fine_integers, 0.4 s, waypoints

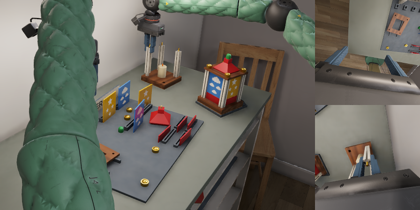R 993 -436 149, 0 0 -100, 99 -11 0, 18. L 686 362 340, 0 0 -100, 0 -100 0, 110. Base. Camera 216 852 709, 42 -77 -48, -85 -52 8
99325,-43560,14931,23431,20909,-8,1766,68613,36249,34010,-31413,-5,16,11000,0,0,0

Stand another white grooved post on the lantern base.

99342,-43459,13611,23343,21017,-43,0,68603,36278,34027,-31397,-6,28,11000,0,-1,2
